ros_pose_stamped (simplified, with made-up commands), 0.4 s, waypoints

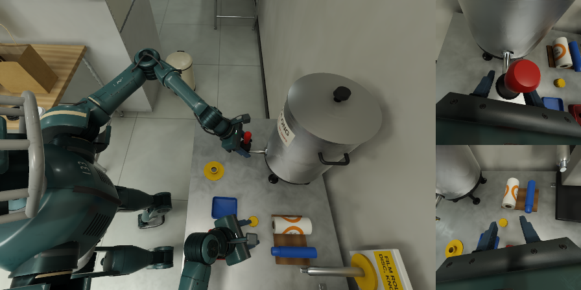R 533 -132 188, 67 12 -73, 18 -98 0, 48. L 594 168 155, 64 -21 -74, -30 -95 1, 57. Base. Camera 421 -180 839, 8 48 -87, 99 -14 1
right_pose: {position: {x: 0.5329, y: -0.1318, z: 0.1883}, orientation: {x: -0.926, y: -0.086, z: -0.365, w: 0.034}}
right_gripper: {position: 0.0479}
left_pose: {position: {x: 0.5935, y: 0.1677, z: 0.1547}, orientation: {x: 0.923, y: -0.142, z: 0.354, w: 0.058}}
left_gripper: {position: 0.0569}
base: {forward: 0.0000, left: 0.0000, turn_left: 0.000}

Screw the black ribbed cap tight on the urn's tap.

right_pose: {position: {x: 0.5330, y: -0.1320, z: 0.1887}, orientation: {x: -0.926, y: -0.086, z: -0.366, w: 0.034}}
left_pose: {position: {x: 0.5945, y: 0.1776, z: 0.1554}, orientation: {x: 0.905, y: 0.232, z: 0.348, w: -0.083}}
